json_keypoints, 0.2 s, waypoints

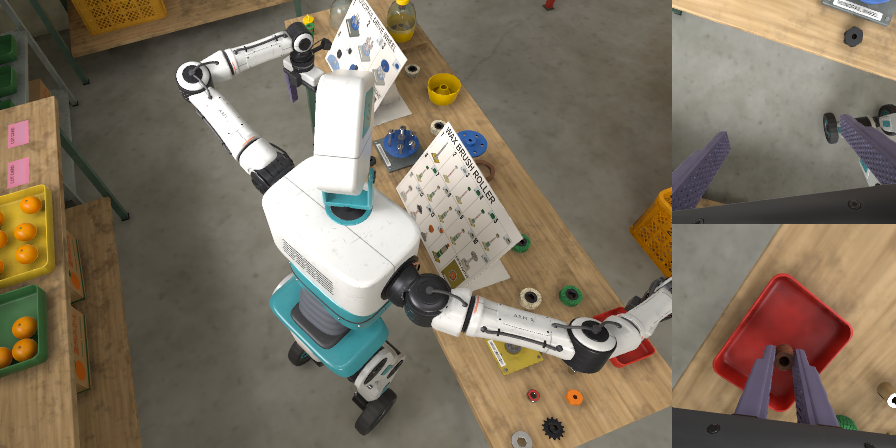R 463 -608 46, -1 0 -100, -100 -5 1, 21. L 355 455 240, 0 0 -100, 0 -100 0, 128. Base. Camera -318 -408 1313, 34 40 -85, 70 -71 -5
{"right": {"points": [463.9, -608.3, 166.2, 483.4, -607.3, 46.0, 442.5, -609.3, 46.3]}, "left": {"points": [355.2, 455.0, 359.6, 355.4, 381.0, 239.6, 355.2, 529.0, 239.7]}, "base": [0.0, 0.0, 0.000]}

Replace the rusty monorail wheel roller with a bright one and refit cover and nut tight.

{"right": {"points": [463.5, -608.1, 152.1, 477.9, -607.5, 32.0, 448.4, -608.9, 32.1]}, "left": {"points": [355.0, 455.1, 359.6, 355.2, 381.1, 239.6, 355.0, 529.1, 239.6]}}
